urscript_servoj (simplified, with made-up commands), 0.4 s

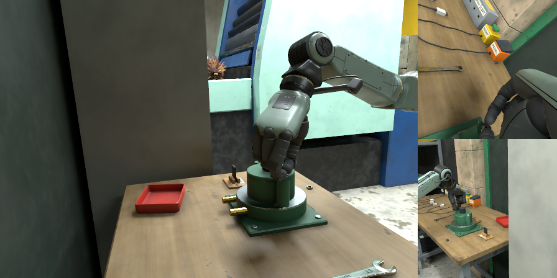R joints -9 23 90 15 -79 -34, 691 155 918, 7 -8 -99, 74 67 0, 0, tips 22 42 129, 25 69 130, 8 54 79, -14 50 70. Torso joints 693. Camera 896 643 1110, -14 -97 -21, -99 15 -5
servoj([-0.1489, 0.4021, 1.5759, 0.2662, -1.3823, -0.5885])
rq_move(254)
set_thumb([0.022, 0.042, 0.129])
set_index([0.025, 0.069, 0.130])
set_middle([0.008, 0.054, 0.079])
set_ring([-0.014, 0.050, 0.070])
set_torso([0.693])

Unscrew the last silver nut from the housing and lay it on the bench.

servoj([-0.1886, 0.3795, 1.6099, 0.1245, -1.3514, -0.3556])
rq_move(252)
set_thumb([0.022, 0.040, 0.129])
set_middle([0.008, 0.053, 0.080])
set_ring([-0.014, 0.050, 0.071])
